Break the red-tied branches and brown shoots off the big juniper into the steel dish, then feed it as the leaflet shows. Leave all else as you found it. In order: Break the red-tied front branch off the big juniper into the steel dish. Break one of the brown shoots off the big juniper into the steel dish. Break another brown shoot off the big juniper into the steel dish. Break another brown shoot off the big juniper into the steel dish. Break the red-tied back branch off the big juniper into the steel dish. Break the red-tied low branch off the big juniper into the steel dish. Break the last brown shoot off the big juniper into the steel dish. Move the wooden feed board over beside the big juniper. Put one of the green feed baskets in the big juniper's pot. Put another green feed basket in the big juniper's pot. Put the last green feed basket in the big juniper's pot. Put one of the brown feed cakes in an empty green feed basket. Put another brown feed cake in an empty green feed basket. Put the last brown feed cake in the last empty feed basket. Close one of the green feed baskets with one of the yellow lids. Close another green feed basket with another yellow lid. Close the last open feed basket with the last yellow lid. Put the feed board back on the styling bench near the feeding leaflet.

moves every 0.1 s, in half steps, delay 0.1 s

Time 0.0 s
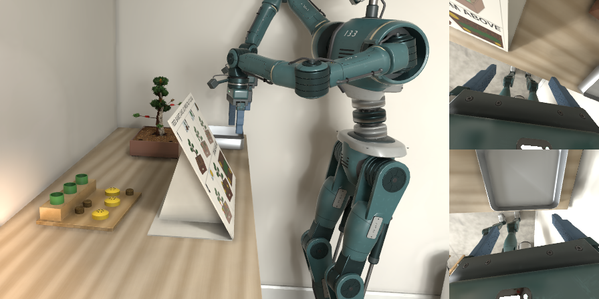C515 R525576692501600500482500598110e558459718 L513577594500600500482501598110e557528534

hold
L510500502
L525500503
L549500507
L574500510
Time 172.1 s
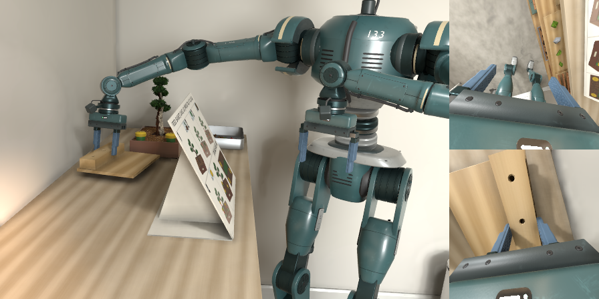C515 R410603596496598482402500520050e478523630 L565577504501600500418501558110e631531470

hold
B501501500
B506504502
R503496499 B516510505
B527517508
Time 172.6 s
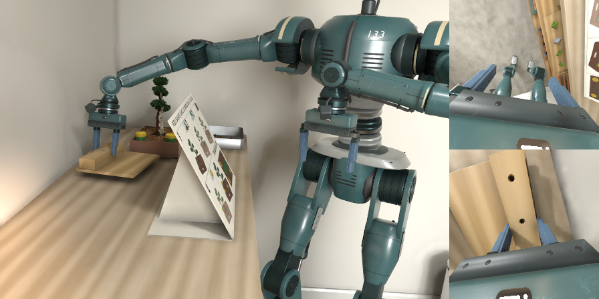C515 R409603592496598481402500519050e477523626 L565577502501600499418501557110e631531467

B538525510
R500498496 B546530513
B551534515
B554536516
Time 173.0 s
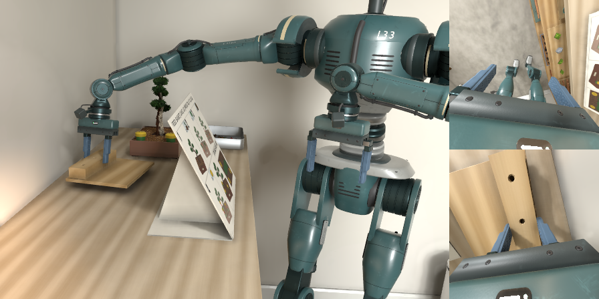C515 R409603568496598481401500516050e476523609 L567577482501600500416501555110e633531453

B554536516
B551534515
B545530513
B538525511
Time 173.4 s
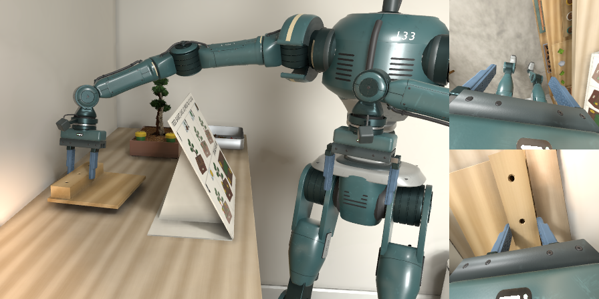C515 R409603532497598482401500512050e474523576 L571577454501600500414501551110e639531428

B529519509
B519512506
hold
hold
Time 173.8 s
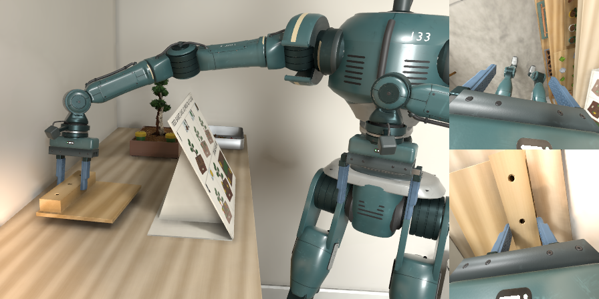C515 R410603514498598482400500510050e474523557 L574577440501600500413500549110e642531413

hold
hold
hold
hold
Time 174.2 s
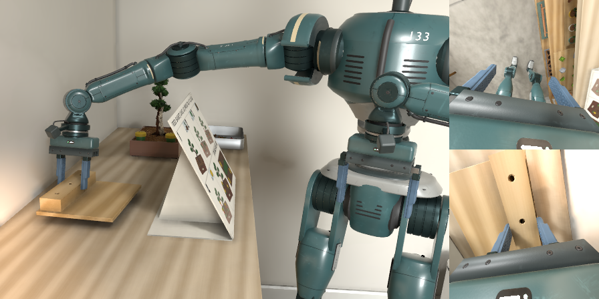C515 R410603516498598481400500510050e474523557 L573577441501600500413501549110e642531413

hold
hold
R501504498
R502512494
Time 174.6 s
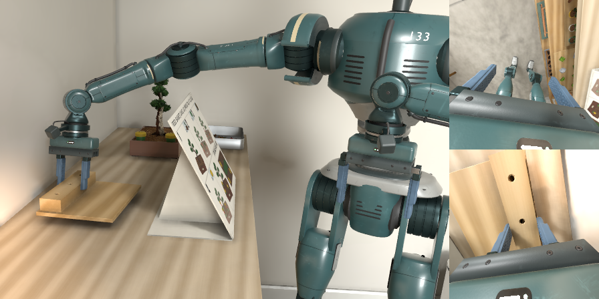C515 R410603515498598481400500510050e474523557 L573577441501600500413501549110e642531413

R502518494
R502520494
R503516497
R503510497500500500516
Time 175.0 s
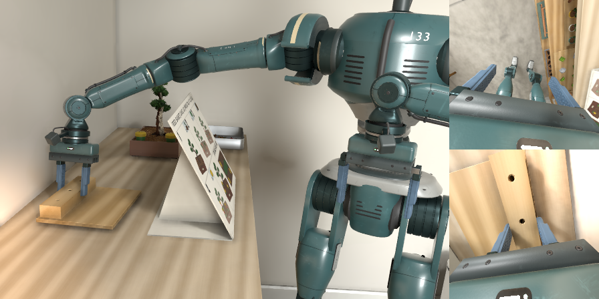C515 R410608514498598481400500510050e474525554 L573577440501600500413501549110e642531413

R500504500
hold
hold
hold
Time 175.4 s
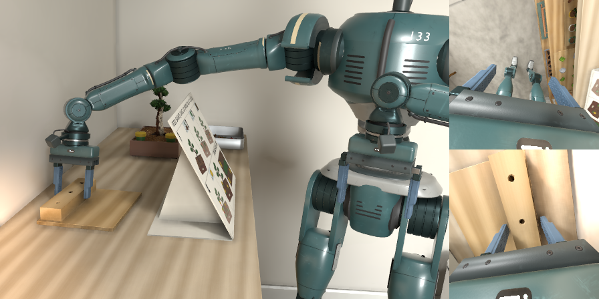C515 R410608514498598481400500510066e474525554 L574577440501600500413501549110e642531413

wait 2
R500488500
R502474501
R502450501
R504432501500500500540
